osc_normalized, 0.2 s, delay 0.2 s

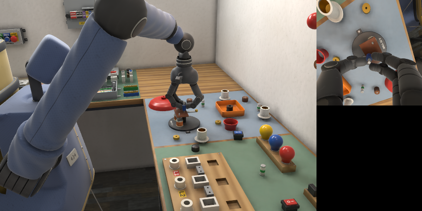R 580 136 73, 0 0 -100, -91 41 0, 6, tips 0 -16 159, 15 14 160, -15 10 160. Base. Camera 509 -975 571, -3 92 -40, 100 1 -4

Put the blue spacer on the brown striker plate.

[0.001, 0.003, -0.015, 0.000, 0.000, 0.000, 0.95, 0.000, 0.000, 0.000, 0.000, 0.000, 0.000, 0.000, 0.000, 0.000, 0.000, 0.000, 0.000]
